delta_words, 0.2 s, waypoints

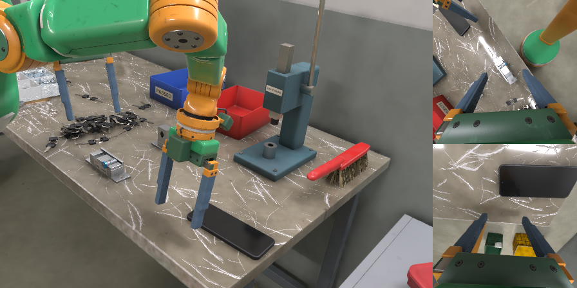R -27 423 564, -13 98 -16, 74 -1 -68, 80. L -217 334 748, 23 94 -26, -95 15 -28, 80. Camera 473, 4 46 89, 100 -9 0

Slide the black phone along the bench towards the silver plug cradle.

R right 18 away 2 tipaway 0 L right 2 down 2 near 3 tipnear 1 ccw 2
